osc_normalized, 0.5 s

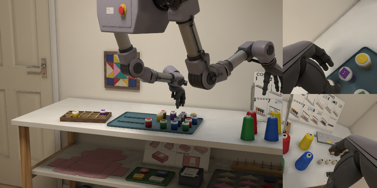R 576 -267 262, 0 0 -100, 100 0 0, 96, tips 15 -12 123, 26 105 124, 5 106 125, -16 106 122, -40 102 103. L 557 316 94, 0 0 -100, -89 -45 0, 44, tips 15 -17 124, 23 -76 125, 5 -76 125, -11 -40 66, -27 -38 59. Base. Camera -960 -1298 610, 60 78 -20, 79 -61 0

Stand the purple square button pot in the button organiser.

[0.000, 0.000, 0.000, 0.000, 0.000, 0.000, -1.00, 0.000, 0.000, 0.000, 0.000, 0.000, 0.000, 0.000, 0.000, 0.000, 0.000, 0.000, 0.000, 0.000, 0.000, 0.000, 0.088, -0.067, -0.118, -0.002, -0.004, -0.129, 0.08, 0.000, 0.000, 0.000, 0.000, 0.000, 0.000, 0.000, 0.000, 0.000, 0.000, 0.000, 0.000, 0.000, 0.000, 0.000, 0.000, 0.000, 0.000]
